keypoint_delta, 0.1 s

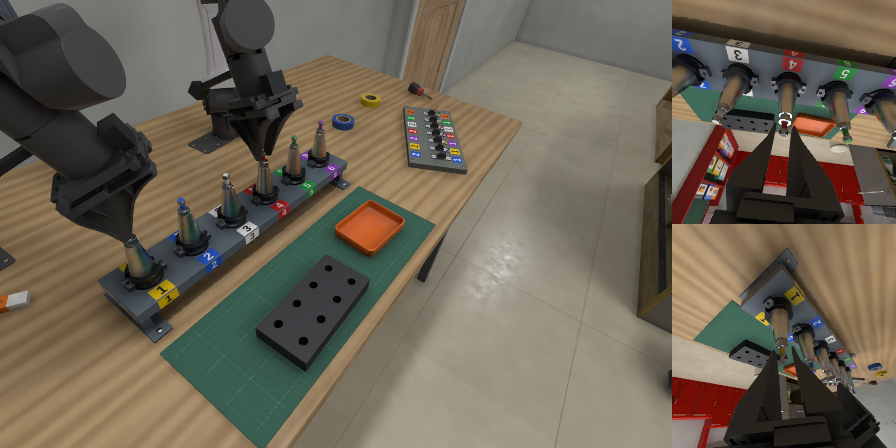R -237 324 309, 38 90 19, -44 0 90, 21. L -95 324 506, 33 90 -27, 62 0 78, 20. Camera 472, 6 69 72, 100 -9 0

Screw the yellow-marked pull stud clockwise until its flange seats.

R516501482485499544458499523 L491500479503499547535499532
